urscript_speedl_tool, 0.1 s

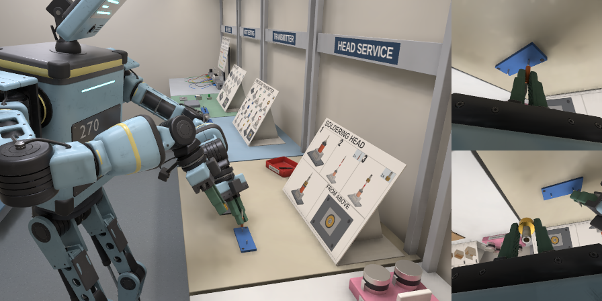R -23 424 733, 46 88 -8, -4 11 99, 25. L 32 542 856, 37 85 -37, 70 0 72, 7. Base. Camera 592, -1 36 93, 100 3 0

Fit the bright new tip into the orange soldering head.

speedl(in_tool([0.000, 0.000, 0.000, 0.00, 0.00, 0.00]), a=5) # right
rq_move(223) # right
speedl(in_tool([-0.019, 0.044, -0.150, -0.04, -0.01, -0.07]), a=5) # left
rq_move(255) # left
set_base([0.000, 0.000, 0.00])
